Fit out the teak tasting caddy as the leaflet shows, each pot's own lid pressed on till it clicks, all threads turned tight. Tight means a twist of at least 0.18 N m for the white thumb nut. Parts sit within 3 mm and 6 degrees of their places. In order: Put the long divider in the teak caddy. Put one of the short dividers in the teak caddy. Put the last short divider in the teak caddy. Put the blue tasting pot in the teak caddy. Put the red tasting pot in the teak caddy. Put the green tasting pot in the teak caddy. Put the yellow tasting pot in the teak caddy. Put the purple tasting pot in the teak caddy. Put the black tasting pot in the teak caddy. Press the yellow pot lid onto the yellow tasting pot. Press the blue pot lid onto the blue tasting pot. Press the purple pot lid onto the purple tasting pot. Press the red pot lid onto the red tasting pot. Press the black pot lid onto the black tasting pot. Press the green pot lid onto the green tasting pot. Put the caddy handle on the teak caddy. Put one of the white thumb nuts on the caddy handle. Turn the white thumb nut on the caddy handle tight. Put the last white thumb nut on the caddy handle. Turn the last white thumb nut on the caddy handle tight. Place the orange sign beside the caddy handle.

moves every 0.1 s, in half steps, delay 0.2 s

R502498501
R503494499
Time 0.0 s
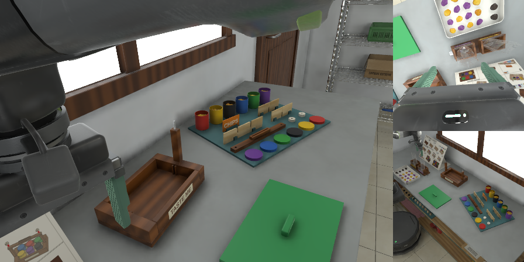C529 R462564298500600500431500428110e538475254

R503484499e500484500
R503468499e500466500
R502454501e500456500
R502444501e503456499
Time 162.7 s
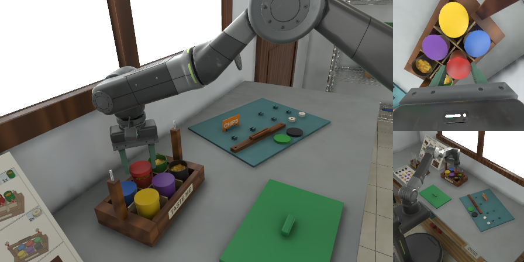C529 R455610398500600500404500471059e531510362

hold
hold
R504498501
R505498504
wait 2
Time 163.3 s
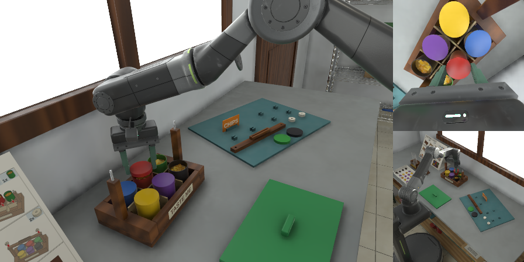C529 R455610398500600500404500471059e531510363

hold
R501504503489500496500
R501510504479500494500
R501512504484500497500
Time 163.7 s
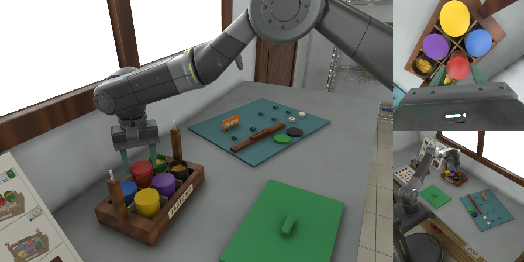C529 R455610398501600497404500471059e530512364

R502506501494500498500
R504500495
R505500493502500501500
R505502493511500504500
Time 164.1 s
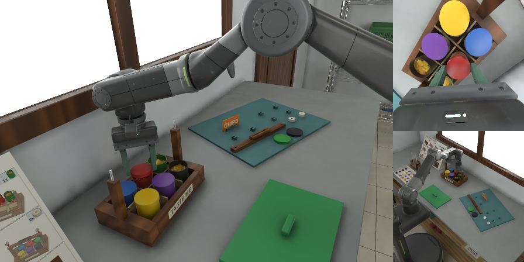C529 R455612398503599490404500471059e529516366

R503504497519500507500
R502504501515500505500
R501506503
R499512502
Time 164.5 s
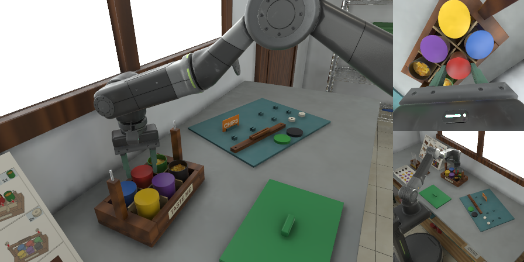C529 R455613398500600499404500471059e530512363

R500516500
R503520499
R503524499
R504526499
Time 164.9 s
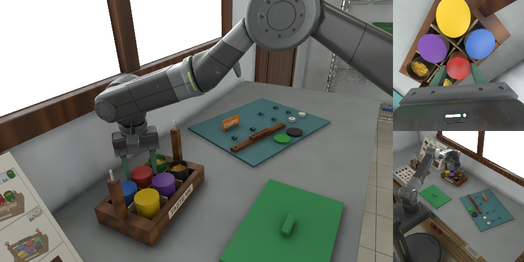C529 R455614398499600500404499471059e530513363

R503522499
R503512499
R503504499
R503500499
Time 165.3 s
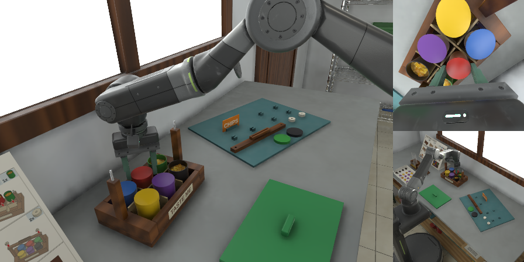C529 R455614398499600500404500471059e529514363

R503498499500500500510
hold
hold
hold
